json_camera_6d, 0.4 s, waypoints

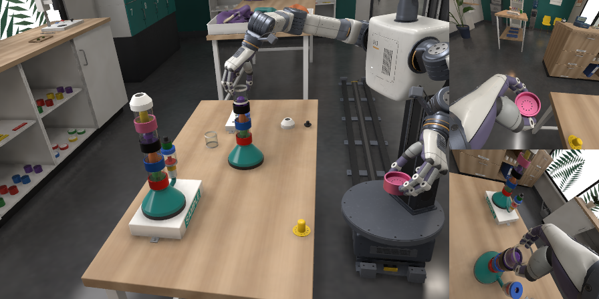R 52 -206 1304, 10 87 49, -91 28 -31, 43, tips 15 18 124, 24 76 125, 7 76 125, -10 43 56, -22 42 51. L 410 72 896, -62 71 34, -7 -48 87, 53, tips 15 -13 125, 24 -80 125, 6 -80 125, -10 -42 56, -22 -42 51. Camera 756, -10 -86 -49
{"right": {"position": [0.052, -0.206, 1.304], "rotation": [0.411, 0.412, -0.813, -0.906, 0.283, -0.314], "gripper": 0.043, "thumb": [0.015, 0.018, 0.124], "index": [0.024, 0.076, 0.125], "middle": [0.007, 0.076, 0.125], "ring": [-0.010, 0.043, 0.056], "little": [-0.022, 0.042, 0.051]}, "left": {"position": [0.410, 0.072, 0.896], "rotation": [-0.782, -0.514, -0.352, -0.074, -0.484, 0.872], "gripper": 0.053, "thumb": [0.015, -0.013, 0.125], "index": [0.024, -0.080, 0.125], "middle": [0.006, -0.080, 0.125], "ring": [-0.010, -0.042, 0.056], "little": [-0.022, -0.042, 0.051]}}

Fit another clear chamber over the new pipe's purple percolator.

{"right": {"position": [0.054, -0.198, 1.309], "rotation": [0.411, 0.411, -0.813, -0.906, 0.284, -0.315], "gripper": 0.028, "thumb": [0.016, 0.029, 0.123], "index": [0.023, 0.069, 0.124], "middle": [0.006, 0.070, 0.124], "ring": [-0.010, 0.043, 0.056], "little": [-0.022, 0.042, 0.051]}, "left": {"position": [0.411, 0.072, 0.896], "rotation": [-0.782, -0.514, -0.353, -0.075, -0.484, 0.872], "gripper": 0.038, "thumb": [0.016, -0.025, 0.124], "index": [0.024, -0.074, 0.125], "middle": [0.006, -0.075, 0.124], "ring": [-0.011, -0.042, 0.057], "little": [-0.021, -0.042, 0.051]}}
